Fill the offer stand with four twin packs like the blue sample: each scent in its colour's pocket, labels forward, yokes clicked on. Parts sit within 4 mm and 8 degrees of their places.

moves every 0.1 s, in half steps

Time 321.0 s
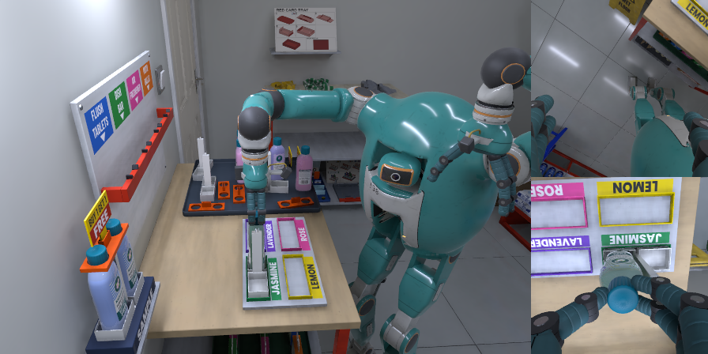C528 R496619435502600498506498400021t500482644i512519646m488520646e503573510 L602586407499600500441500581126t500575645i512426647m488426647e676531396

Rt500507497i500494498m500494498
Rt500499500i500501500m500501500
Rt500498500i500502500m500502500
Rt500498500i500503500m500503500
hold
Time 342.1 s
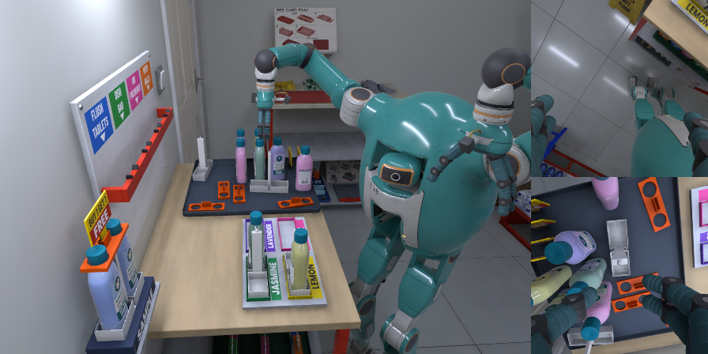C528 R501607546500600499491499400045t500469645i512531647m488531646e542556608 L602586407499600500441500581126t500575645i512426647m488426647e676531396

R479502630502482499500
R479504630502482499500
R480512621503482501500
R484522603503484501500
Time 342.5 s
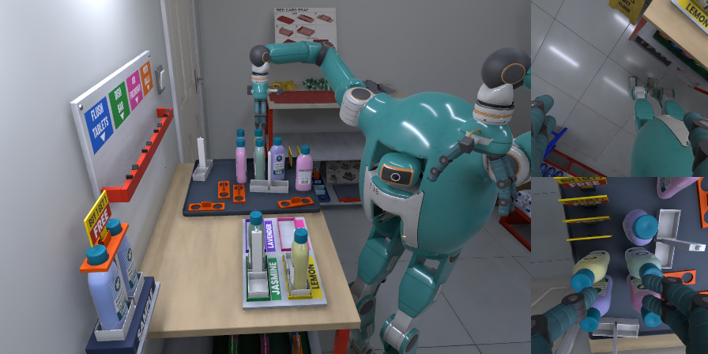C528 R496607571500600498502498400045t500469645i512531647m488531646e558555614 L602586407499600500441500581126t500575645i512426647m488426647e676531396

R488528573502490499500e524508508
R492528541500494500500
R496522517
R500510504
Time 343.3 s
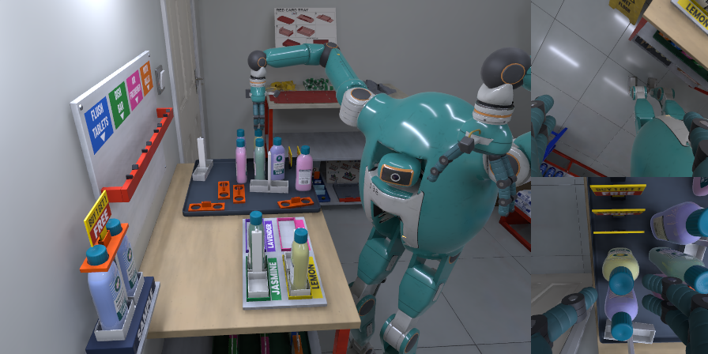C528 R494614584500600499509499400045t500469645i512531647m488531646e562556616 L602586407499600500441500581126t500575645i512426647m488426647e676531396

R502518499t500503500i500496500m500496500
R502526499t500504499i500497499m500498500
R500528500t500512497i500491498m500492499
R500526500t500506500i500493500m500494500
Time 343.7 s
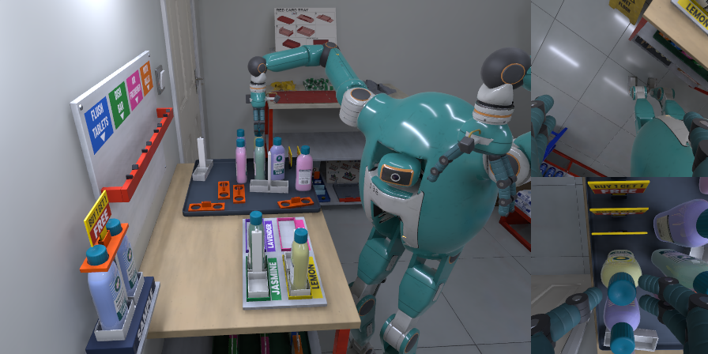C528 R494619584500600500509500400036t500474644i512527646m488528646e562556615 L602586407499600500441500581126t500575645i512426647m488426647e676531396

R500522500t500509501i500489500m500489500
R500512500t500501500i500498500m500498500
Rt500513495i500490497m500490497
Rt500523489i500483493m500483493
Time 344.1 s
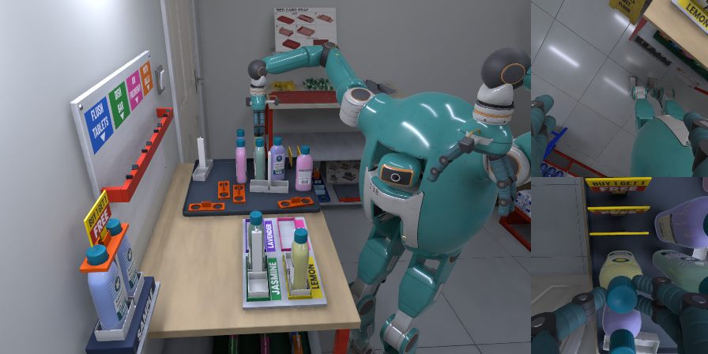C528 R494622584500600500509500400023t500480644i512520646m488520646e561556615 L602586407499600500441500581126t500575645i512426647m488426647e676531396

Rt500526488i500480492m500480493
Rt500525488i500479492m500480493
hold
Rm500480492
Ri500479492
hold
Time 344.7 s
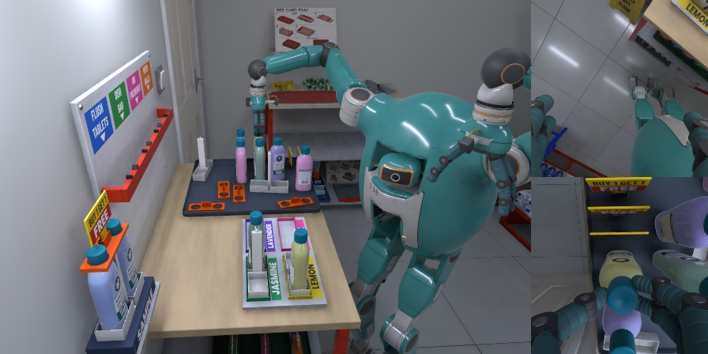C528 R494622584500600499509499400020t500482644i512519646m488519646e561556615 L602586407499600500441500581126t500575645i512426647m488426647e676531396

hold
R500486500
R500466500501500502500
R504434500500500504500
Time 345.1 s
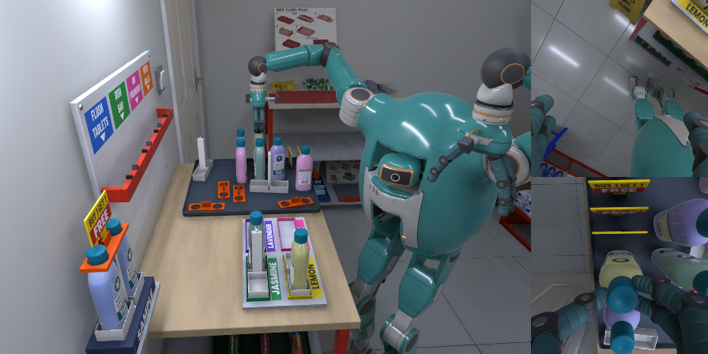C528 R494617584499600500509500400020t500482644i512519646m488519646e562556615 L601586407499600500441500581126t500575645i512426647m488426647e676531396

R513404499498500507500e524502506
R523384500499500513500e533504509
R532374494496500519500e539502506
R538378481495500521500e536500503
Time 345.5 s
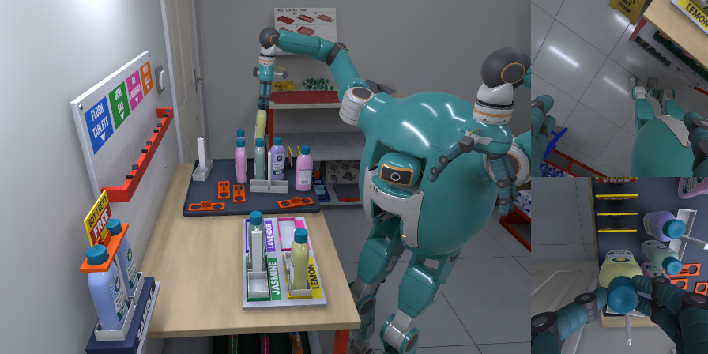C528 R498595584490599498509499400020t500482644i512519646m488519646e569556617 L602585407499600500441500581126t500575645i512426647m488426647e676530397

R541388467493500520500e524500501
R538412449491500516500
R532438432490498512500
R525466413487498505500
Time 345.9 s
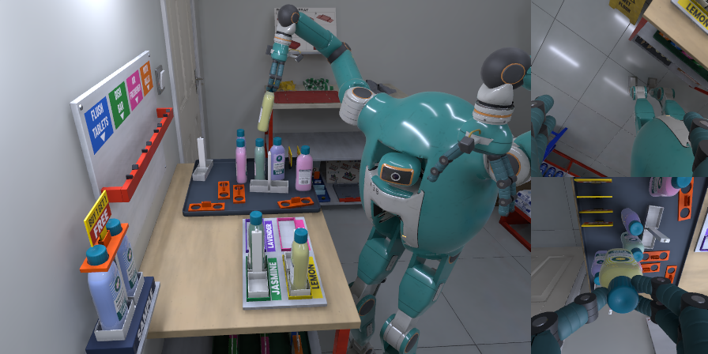C528 R507574571476597491511493401020t500482644i512519646m488519646e572556617 L602586407499600500441500581126t500575645i512426647m488426647e676530397

R519486398487498499500
R510502387489498494500
R504512383489498489500
R500516378492498486500
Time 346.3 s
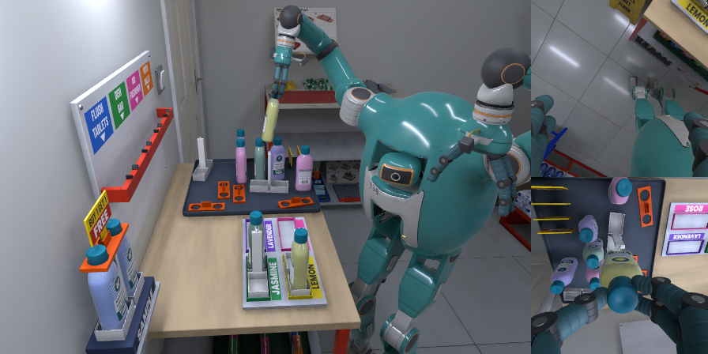C528 R510575550481597484511486402020t500482644i512519646m488519646e559552613 L602586407499600500441500581126t500575645i512426647m488426647e676530397

R499516376496498484500
R500514378498498488500
R500514384498500490500
R503516381500500489500e350542388
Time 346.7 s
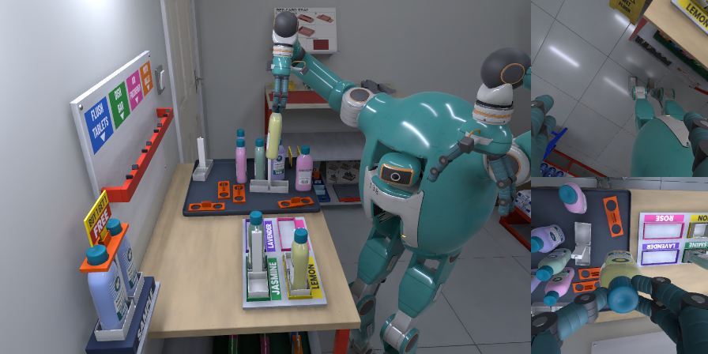C528 R511579521492598484510484402020t500482644i512519646m488519646e527556599 L602586407499600500441500581126t500575645i512426647m488426647e676530397

R506518371503500490500e368532364
R509518362505500492500e398512357
R512522358505500492500e432490361
R515524359507498495500e454482363
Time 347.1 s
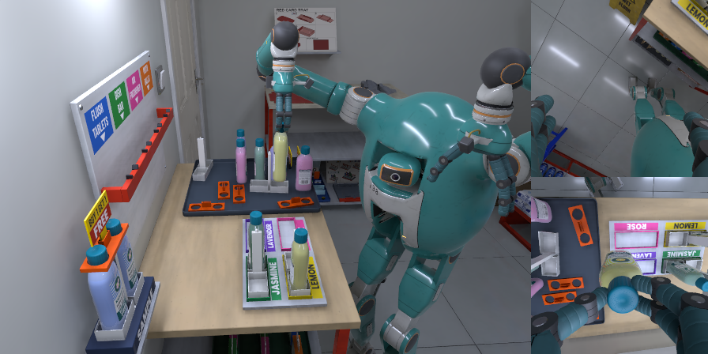C528 R513583491498599488509489401020t500482644i512519646m488519646e505559568 L601586407500600500441500581126t500575645i512426647m488426647e676531396

R517528361507498497500e472478365
R517534361506500498500e485482366
R518540362506500498500e493498365
R517552367506500498500e500514367
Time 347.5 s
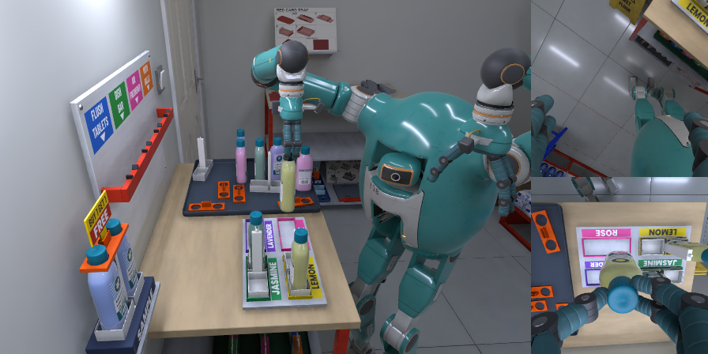C528 R517591461500600495510495401020t500482644i512519646m488519646e501556537 L602586407500600500441500581126t500575645i512426647m488426647e676530396

R516556374504500499500e510520376
R513566394502500499500e513528401
R510572421e511534427
R507564452e505530457
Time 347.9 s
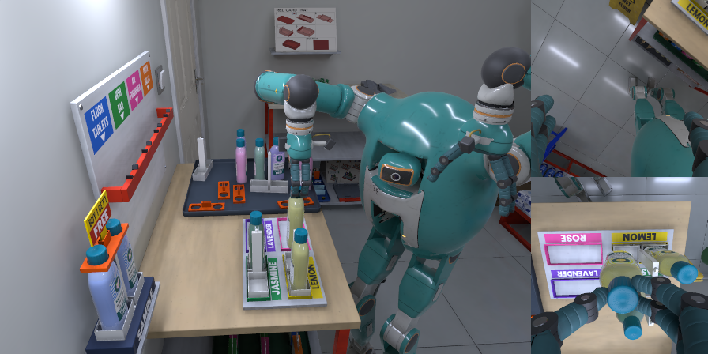C528 R521606440501600498509498400020t500482644i512519646m488519646e504562515 L602586407499600500441500581126t500575645i512426647m488426647e676530397

R503550480500500500500
R500526494
hold
hold
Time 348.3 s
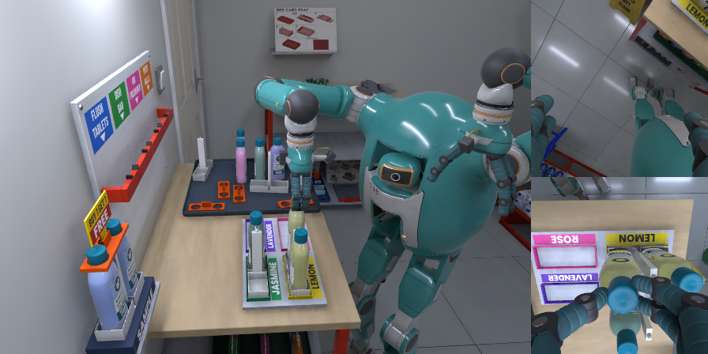C528 R521611439501600498509498400020t500482644i512519646m488519646e504565512 L602586407499600500441500581126t500575645i512426647m488426647e676530396

R498500501
R498500501
hold
R500498500
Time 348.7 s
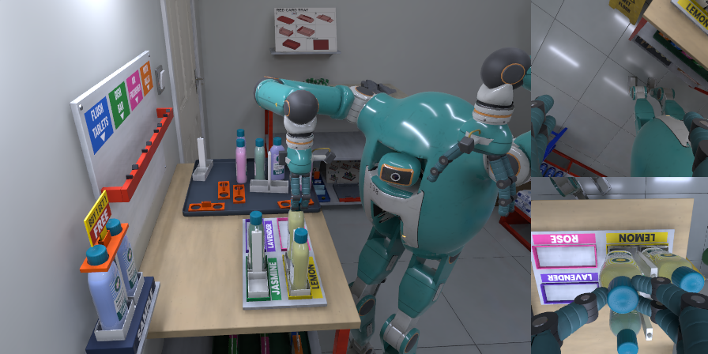C528 R521611439501600498509498400020t500482644i512519646m488519646e504565512 L602586407499600500441500581126t500575645i512426647m488426647e676531396

R501502491500498500500
R501508485
R500516489501498502500
R501520497
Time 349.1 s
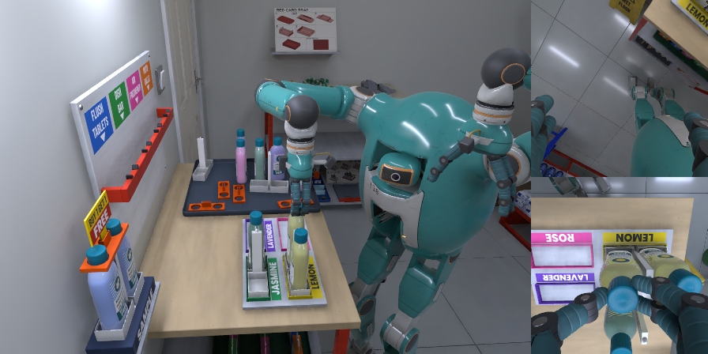C528 R521613437500600498510498401020t500482644i512519646m488519646e504566510 L602586407499600500441500581126t500575645i512426647m488426647e676530396

R502522499
R500522500
R500520500
R500516500
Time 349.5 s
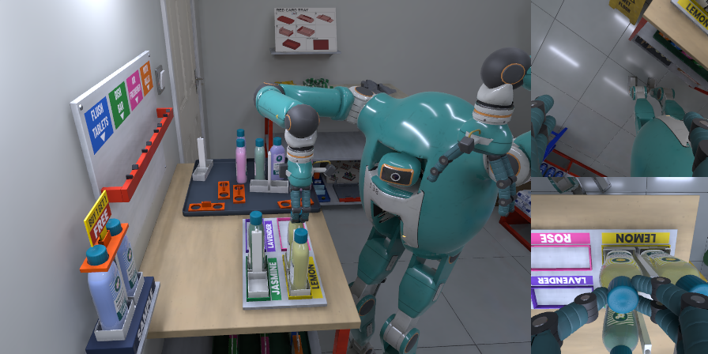C528 R521618437500600498510498401020t500482644i512519646m488519646e504569510 L602586407499600500441500581126t500575645i512426647m488426647e676531396

R500508500t500524489i500478491m500479491
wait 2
R500502500t500517493i500485494m500485494
Rt500505499i500495499m500496499
Rt500499500i500501500m500501500
Rt500498500i500502500m500502500
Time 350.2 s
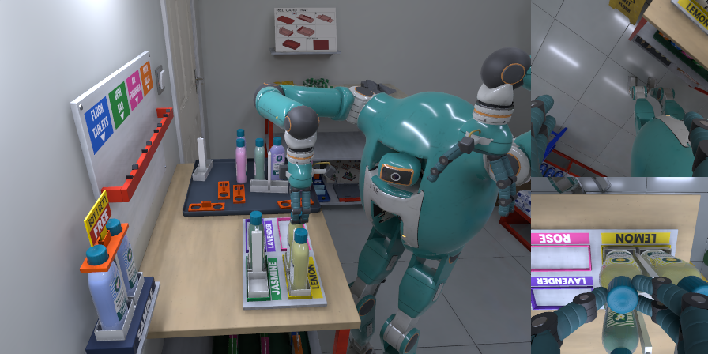C528 R521619437500600498510498401024t500480644i512521646m488521646e504569510 L602586407499600500441500581126t500575645i512426647m488426647e676530396

hold
Rm500501500
R500498500t500496500i500504500m500504500
R500484500t500491500i500507500m500508500
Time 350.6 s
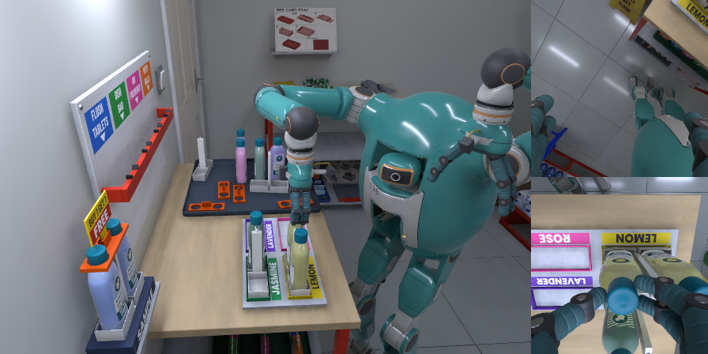C528 R521619437500600498510498401029t500477644i512524646m488524646e503570510 L602586407499600500441500581126t500575645i512426647m488426647e676531396

R499468503t500496501i500502501m500502501
R497452508t500511497i500490498m500491498
R490444519t500502501i500497501m500497501
R475450542500502500500t500502501i500497500m500497500
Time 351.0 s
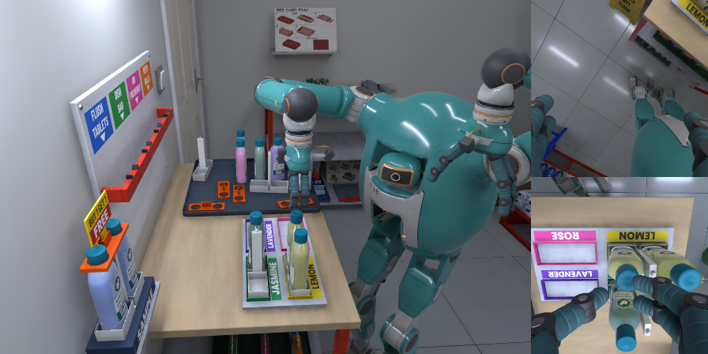C528 R519608440500600498510498401025t500479644i512521646m488522646e504565512 L602586407499600500441500581126t500575645i512426647m488426647e676530396

R461464566t500507499i500494499m500494499e483480568
R447482591499504498500t500499500i500499500m500500501e478490594
R438494605t500508497i500493498m500493498e480500609
R436500612500504500500t500496502i500503501m500502501
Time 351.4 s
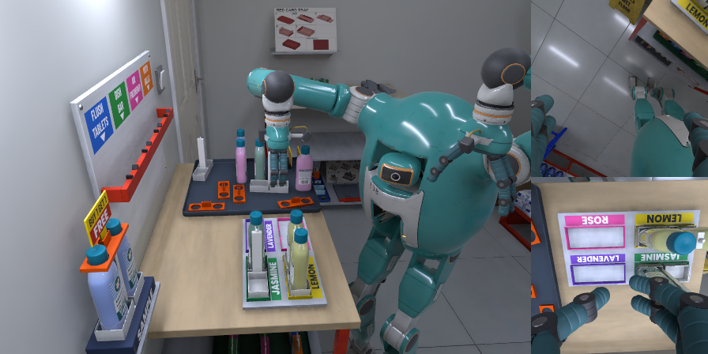C528 R507605460500600497508497400017t500483643i512517645m488518645e499563531 L602586407499600500441500581126t500575645i512426647m488426647e676530396

R438500612500506500500
R437502610502506499500
R435504609502504499500
R435502611500504500500t500499500
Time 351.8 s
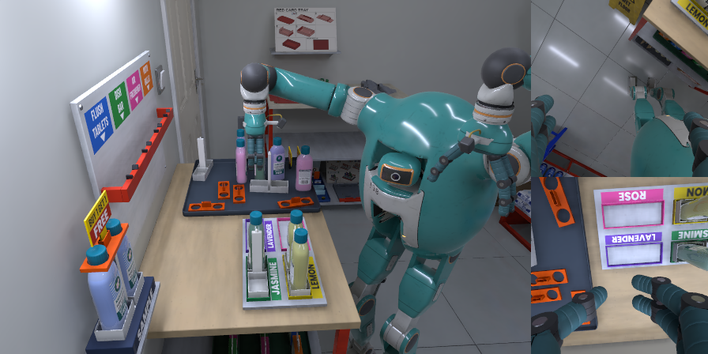C528 R494605481500600497504497400025t500479646i512520646m488520647e500565555 L602586407499600500441500581126t500575645i512426647m488426647e676531396

R435502611500504500500e528494596
R435502611500504500500
R435502611502504499500
R435502611502506499500
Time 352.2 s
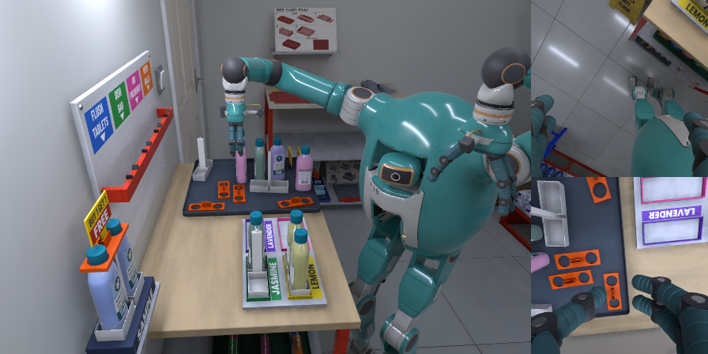C528 R478606508501600496501496400025t500478646i512521646m488521647e506564575 L602586407499600500441500581126t500575645i512426647m488426647e676530396

R435502611
R435502611501504502500
R437502610501504502500
R437502610500506500500
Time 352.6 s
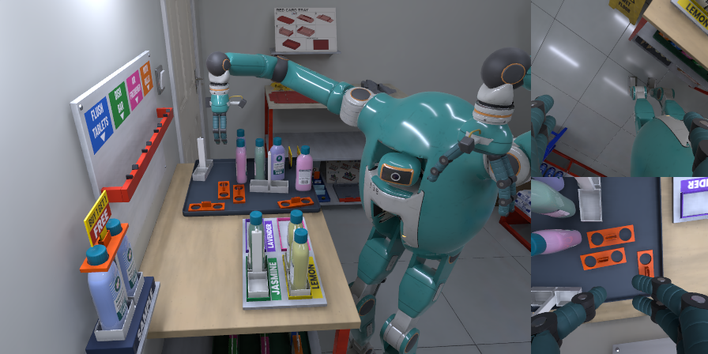C528 R464606532500600496497496400025t500478646i512521646m488521647e513564587 L602586407499600500441500581126t500575645i512426647m488426647e676530396

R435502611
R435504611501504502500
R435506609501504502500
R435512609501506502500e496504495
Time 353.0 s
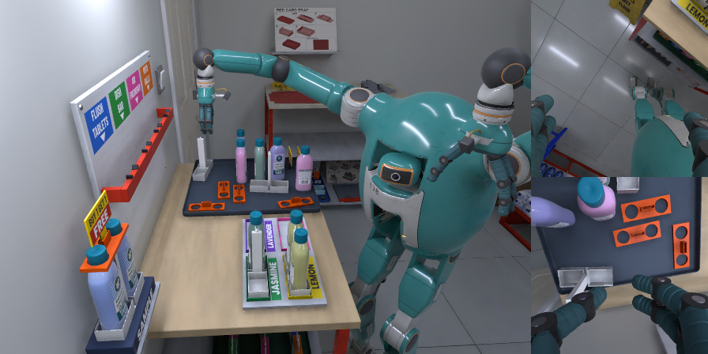C528 R451607553500600495494495400025t500478646i512521646m488521647e515564590 L602586407499600500441500581126t500575645i512426647m488426647e676530396

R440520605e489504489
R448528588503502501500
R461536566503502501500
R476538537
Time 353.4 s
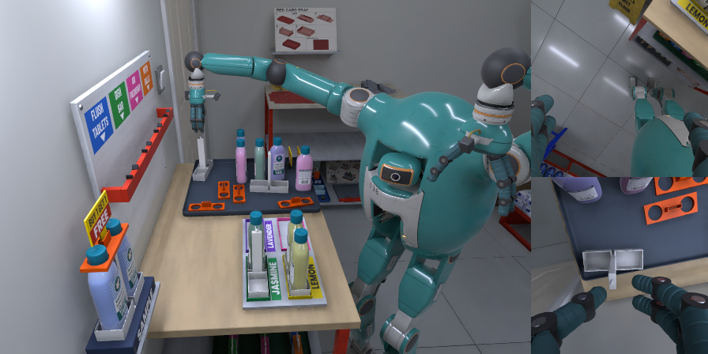C528 R439614573500600495491495401025t500478646i512521646m488521647e512567587 L602586407499600500441500581126t500575645i512426647m488426647e676531396

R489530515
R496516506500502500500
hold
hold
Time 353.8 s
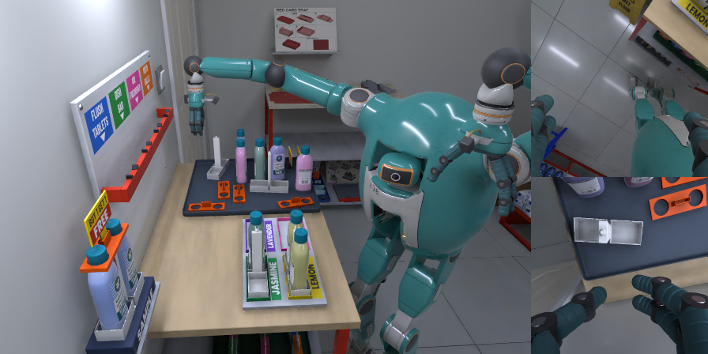C528 R438617574500600495490495401025t500478646i512521646m488521647e512568586 L602586407499600500441500581126t500575645i512426647m488426647e676531396

hold
hold
R502490499
R506482500
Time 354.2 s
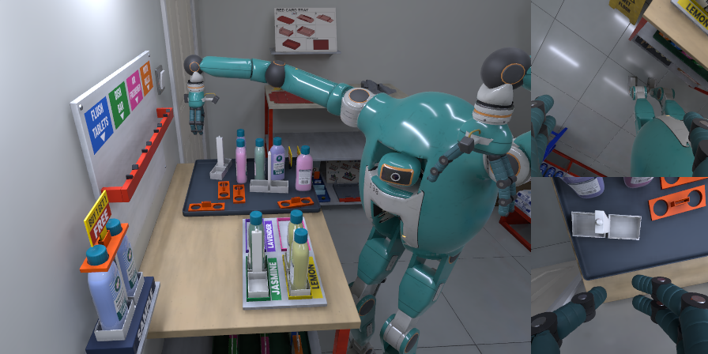C528 R438616574500600495490495401025t500478646i512521646m488521647e512568586 L602586407499600500441500581126t500575645i512426647m488426647e676531396

R524480501500504500500
R543486505500506500500
R560502511500510500500
R568516510500512500500
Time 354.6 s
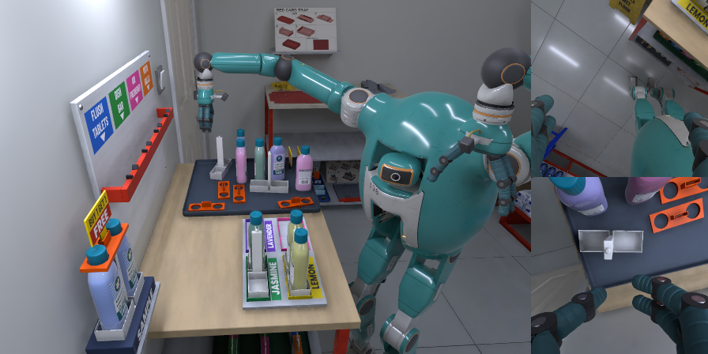C528 R446614575499600495486495401025t500478646i512521646m488521647e519564594 L602586407499600500441500581126t500575645i512426647m488426647e676531396

R559518507500510500500
R540514504499506498500
R518508502
hold
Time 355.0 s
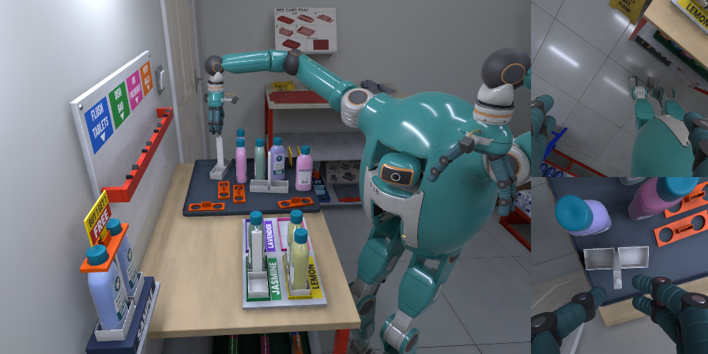C528 R455617577499600496481496402025t500478646i512521646m488521647e527560601 L602586407499600500441500581126t500575645i512426647m488426647e676531396

hold
hold
R502512499
R504526500t500504500i500496500m500496500
